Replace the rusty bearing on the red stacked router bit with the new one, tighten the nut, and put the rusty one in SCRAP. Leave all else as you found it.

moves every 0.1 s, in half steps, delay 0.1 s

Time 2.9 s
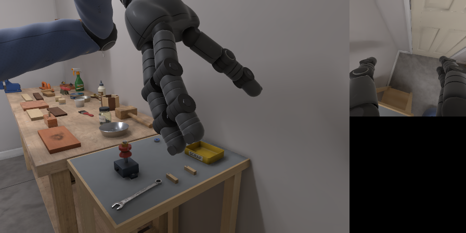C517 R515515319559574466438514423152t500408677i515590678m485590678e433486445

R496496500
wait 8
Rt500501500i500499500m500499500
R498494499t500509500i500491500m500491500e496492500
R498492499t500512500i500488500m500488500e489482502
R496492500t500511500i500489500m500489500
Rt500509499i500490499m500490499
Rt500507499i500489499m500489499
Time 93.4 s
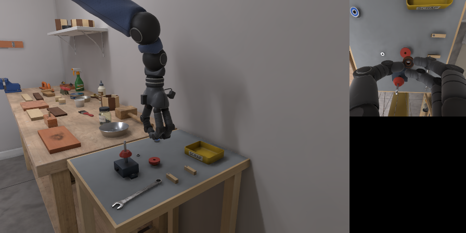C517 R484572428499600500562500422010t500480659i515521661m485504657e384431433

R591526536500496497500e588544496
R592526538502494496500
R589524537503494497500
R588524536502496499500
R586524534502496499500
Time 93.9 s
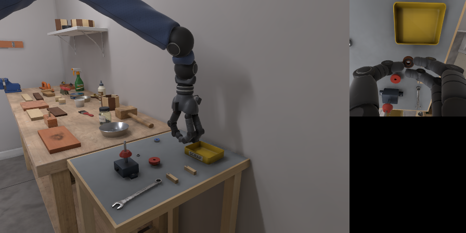C517 R509580439499600499566500425010t500480659i515521661m485504657e407442432

R582522533503496497500e585550480
R563516525e567540480
R543510516503498497500e551534486
R526510512e538530492
R518510509
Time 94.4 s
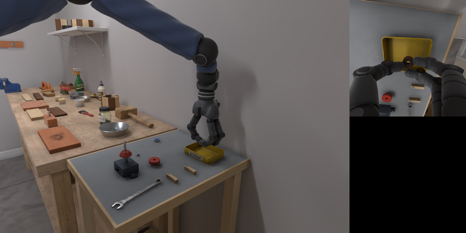C517 R527586446499600500568500427010t500480659i515521661m485504657e425452428

R508508504
hold
hold
R497494500
R497496500
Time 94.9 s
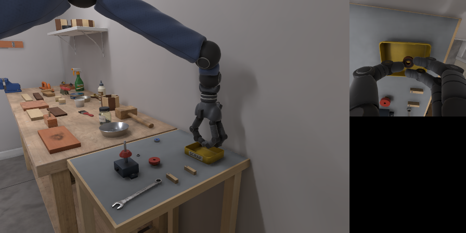C517 R529588447500600500568500427010t500480659i515521661m485504657e427454428

R495506504500498500500
R494518505
R494526505
R494528502
R494524500
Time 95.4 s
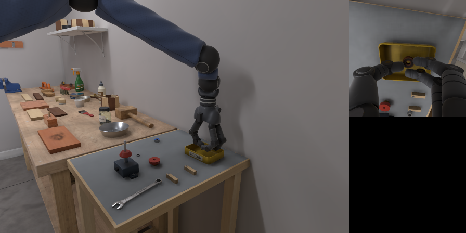C517 R529593449500600500569500427010t500480659i515521661m485504657e428457429

R494518500t500504498i500493497
R496512498t500502499i500498499
R496508498t500499500i500501500m500501500
Rt500498500i500502500m500502500
Rt500496500i500504500m500504500
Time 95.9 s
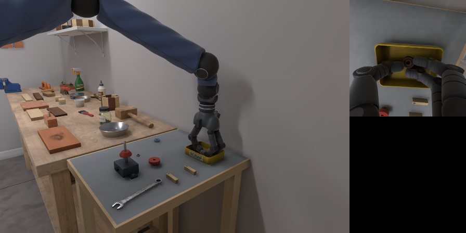C517 R528598449500600500569500427010t500480659i515521661m485504657e428461431

R499498498t500494500i500505500m500505500
Ri500506500
Rt500494501i500507501
Rt500494501i500508501
Rt500494501i500509502
Rt500493502i500510502
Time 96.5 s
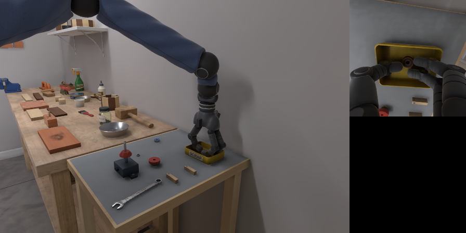C517 R529597449500600501569501427016t500477657i515522659m485510657e428461430

Ri500510503
Rt500493503i500511503
R496500498t500492503i500512503
R496490498i500513503
R496476498t500492503i500513504
R493456501e501482489
R485442507t500493501i500510502m500508501e493472488
R461456522t500502499i500497499m500512502e475478505
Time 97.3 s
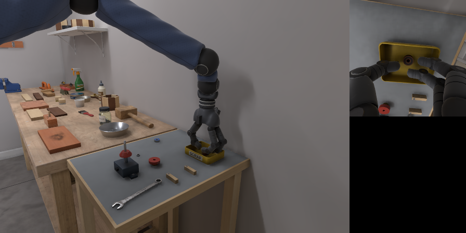C517 R528593449500600500569501427029t500470660i515534663m485510657e427458430

R434484537499504498500t500505498i500490497m500512502e461490522
R421502549499506498500t500507499i500488498
R414506554498506501500i500491498m500504501
R413506552498506501500t500502500
R412506551500506500500e448496525
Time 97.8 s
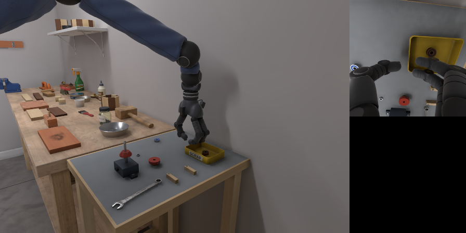C517 R512589459500600500566500425027t500474659i515525661m485522660e413452435

R410506552500506500500
R415504551500506500500e443512532
R416506552501506502500e437526540
R421506549501506502500e437532540
R437506537500506500500e450534534
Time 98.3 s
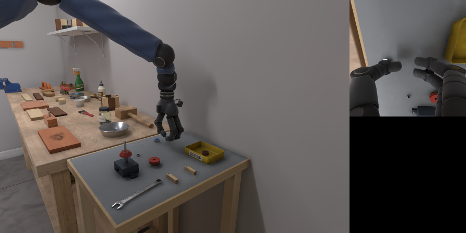C517 R488591473500600500561500421026t500475659i515524660m485523660e393451444

R455504525e471526522
R470508515501502502500e490520513
R479510510e502516509
R487506506e507512505
Re508508501
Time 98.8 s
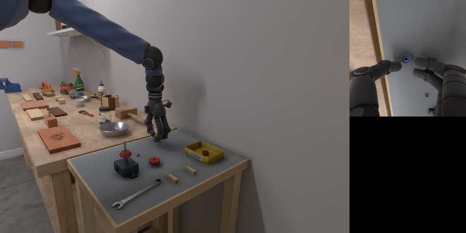C517 R477594480500600500559500419026t500475659i515524660m485523660e382456449

hold
hold
hold
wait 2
R500504500
R501510502
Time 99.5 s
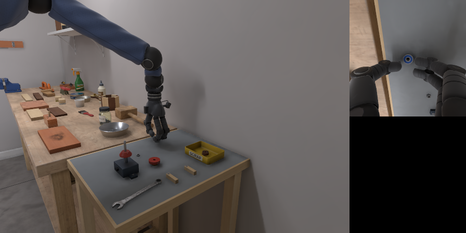C517 R476595481500600501559501419026t500475659i515524660m485523660e382456450

R500516500
R497516500t500503500i500496500m500496500
R496512498t500504500i500495500m500495500
R497506500t500504500i500495500
Rt500504500i500495500m500495500
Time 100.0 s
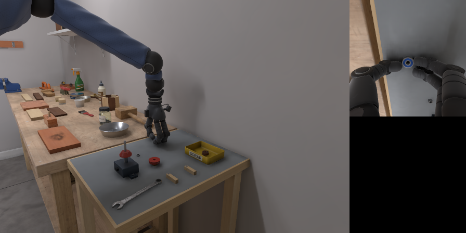C517 R477599481500600500559500419022t500477659i515521660m485521660e383459451

Rt500498500i500501500m500495500
Rm500495500
Ri500500499m500495500
Rm500495500
Rm500495500
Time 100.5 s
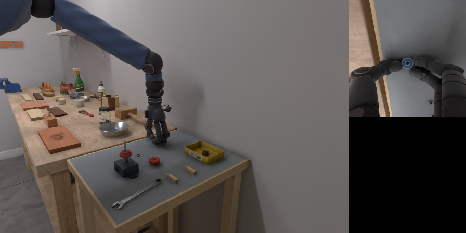C517 R477599481500600501559501419018t500476659i515520660m485514660e383459451

Rm500495500
Rt500502500m500501500
Rt500505498i500498499m500499499
Rt500507498i500496499m500498499
Rt500507497i500494498m500496498
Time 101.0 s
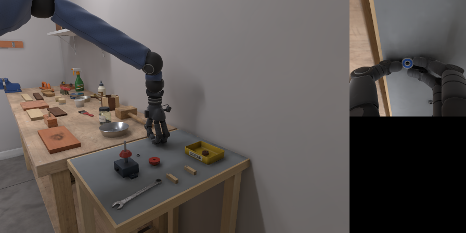C517 R477599481500600501559501419015t500477658i515520660m485510660e383459451

hold
Rt500506498i500493498m500497499
hold
hold
R497498497t500507497i500492497m500499500
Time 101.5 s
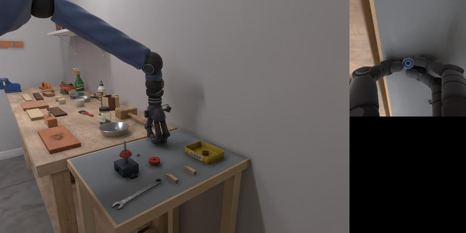C517 R477599481500600501559500419011t500479659i515521660m485505658e383459451

hold
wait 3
R497486500
R497474500
R499458498
R496450493e502476487
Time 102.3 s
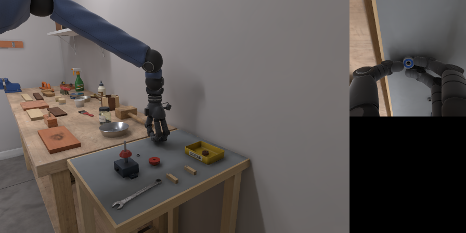C517 R477595481500600501559501419010t500480659i515521661m485504658e382457450

R489444475e494468487
R481444453e483466486
R475452433e477468488
R471462420e475472489
R469466414e474474491
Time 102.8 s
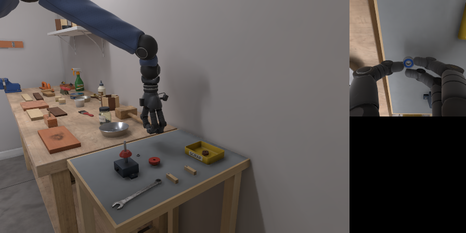C517 R473583470500600501559501419010t500480659i515521661m485504658e376448446

R468466412e475474489
R469464411e477474488
R469466411e478476487
R469466411t500506497i500490496e481478487
R469464414e480476486
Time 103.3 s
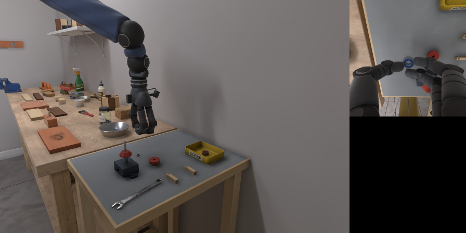C517 R465575446500600502559501419010t500480659i515521661m485504658e367439442

R469464414e483476486
R468466412e486478486
R470470418496500501500e488480486
R475476427
R482492445
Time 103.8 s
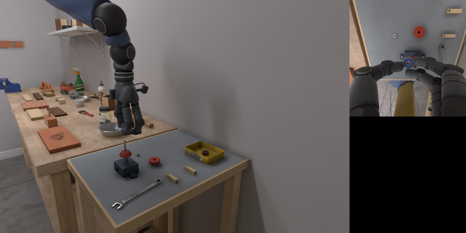C517 R458566423500600501559501419010t500480659i515521661m485504658e360431437

R486508462
R492516481
R498514494
R497506497
hold
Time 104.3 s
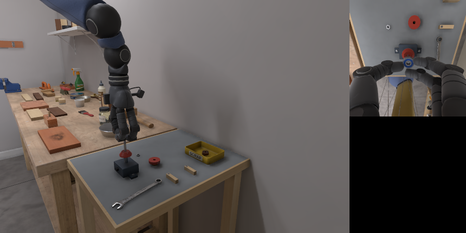C517 R456569416500600500559500419010t500480659i515521661m485504658e360432438

R496496498
hold
hold
R499500498
R497504500
R497506500
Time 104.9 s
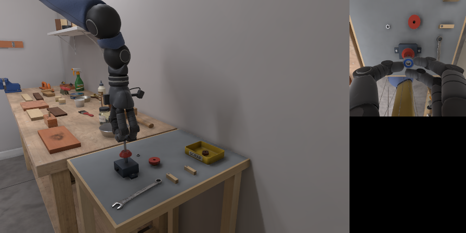C517 R456570416500600500559500419010t500480659i515521661m485504658e360432438

R497508500
R497508500
R497508497
R497506497e514504501
R497506500
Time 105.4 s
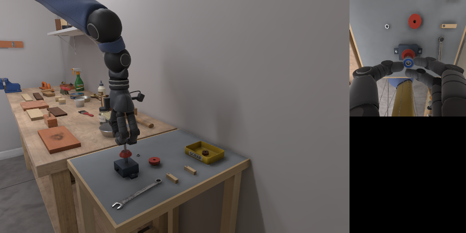C517 R456573416500600500559500419010t500480659i515521661m485504658e362434439

R497508500502500499500
R496508498
R496506498
R499506498
R499508498
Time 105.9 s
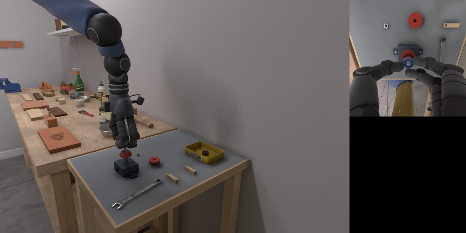C517 R456575416500600500559500419010t500480659i515521661m485504658e363435440

R497508500
R497506500
R497506497
R497508497
R497508500
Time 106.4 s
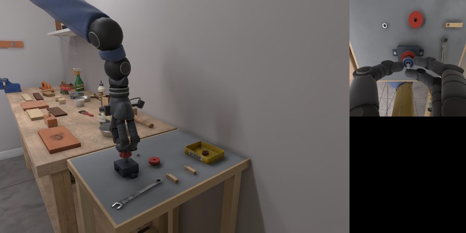C517 R456578416500600500559500419010t500480659i515521661m485504658e364437441

R497508500
R497506497
R497502497
R497496500
hold
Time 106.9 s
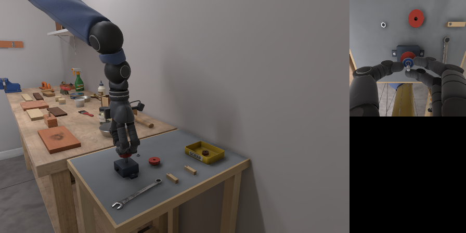C517 R456580416500600500559500419010t500480659i515521661m485504658e364438442

hold
hold
hold
hold
R497496497t500504499i500493497
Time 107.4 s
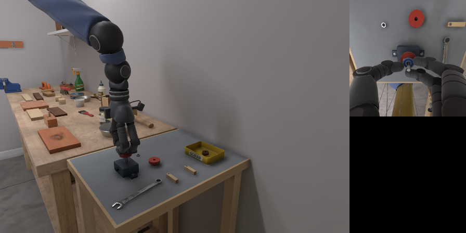C517 R456580416500600500559500419010t500480659i515521661m485504658e364438442

Rt500501500i500498500
Rt500499500i500501500m500501500
Rt500497499i500503500m500503500
R497496500t500496499i500504499m500504500
R497494500t500495500i500506500m500508501
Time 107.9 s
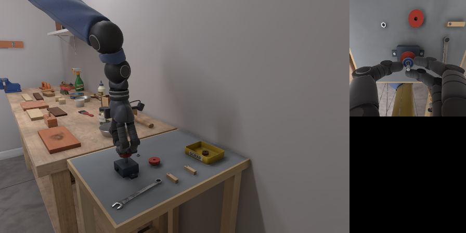C517 R456580416500600500559500419014t500478659i515523661m485506658e364438442

R499484498t500494500i500506500m500518502
R499470498t500497500i500503500
R497454500i500499499m500512501
R500448500m500506501
R519472510t500493500i500504499m500509500
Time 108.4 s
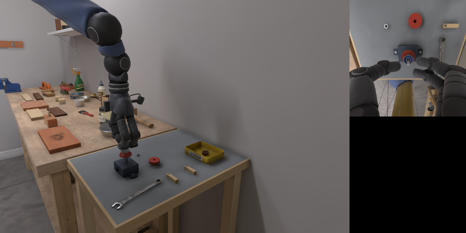C517 R456573416500600500559500419030t500473659i515527660m485524660e362435440

R542506519t500494500i500505500e549510503
R560538528m500506500e572528510
R565554531
R564558532
R557552530i500501500
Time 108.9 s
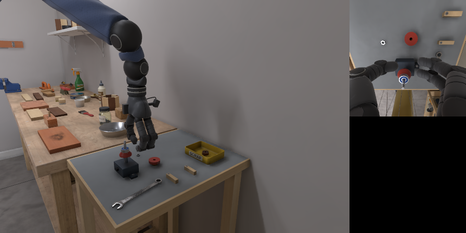C517 R470580423499600500559500419042t500467659i515531660m485532660e373439441

R542540522
R529528515
R519524510e534522503
R514522507
R505514503
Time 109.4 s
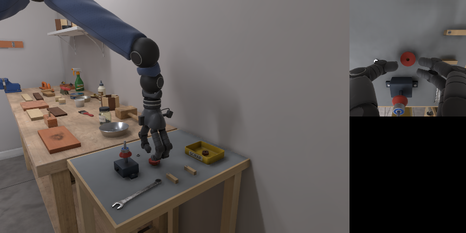C517 R480591429500600500559500419043t500467659i515532660m485532660e385448444

hold
hold
hold
hold
hold
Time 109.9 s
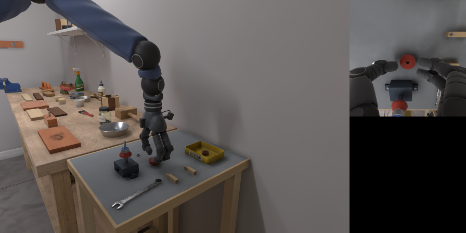C517 R481592429500600500559500419043t500467659i515532660m485532660e387449444

hold
R499504498
R500510500
R498514501
R497514500
R496512498
R497510497t500505500i500496500m500496500
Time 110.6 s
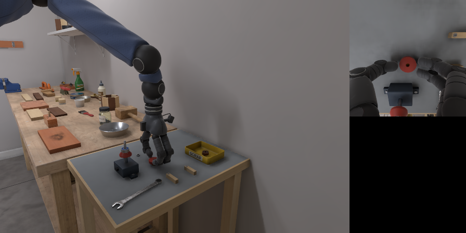C517 R481595430500600500559500419043t500467659i515532660m485532660e388452446

R497508497t500506500i500495500m500495500
R499504498i500495500
R497500500t500498500i500495500m500495500
Ri500495500m500501500
Rt500499500i500500499m500499500
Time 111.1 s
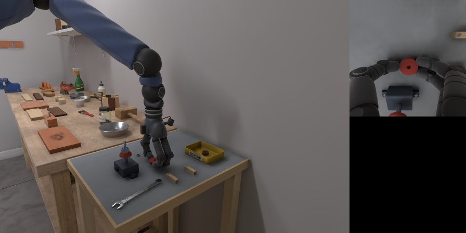C517 R481598429500600500559500419034t500471659i515527660m485528660e388453446

Rt500504498i500500499m500499499
Rt500506498i500498499m500496499
Rt500504499i500498500
Ri500497500
Rt500503499i500497499m500496498
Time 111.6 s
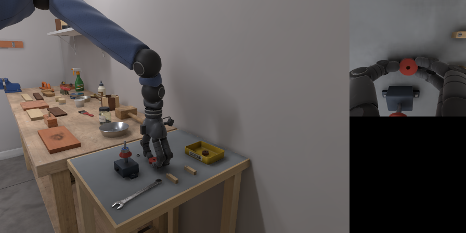C517 R481598430500600500559500419032t500471658i515525659m485527660e388453446

R499494498t500504499m500495499
R499482498
R499468498t500505499i500496499m500495499
R496458498
R496452498t500506498m500494498e497474487
